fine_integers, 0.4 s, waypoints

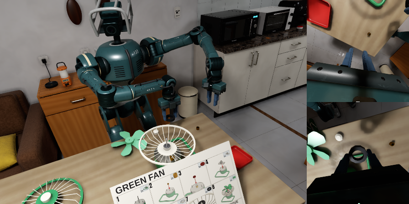R 420 55 122, 0 0 -100, 22 97 0, 53. L 549 236 198, 0 0 -100, -100 -5 0, 28. Base. Camera 1121 -482 759, -72 45 -52, 57 81 -9
41954,5513,12156,3515,31194,-35,5259,54946,23600,19765,22746,-21646,-75,2830,0,0,0

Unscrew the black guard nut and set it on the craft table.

40050,7317,3536,7737,30429,13,4276,54861,23663,19813,22749,-21646,-68,2830,-7,1,-1
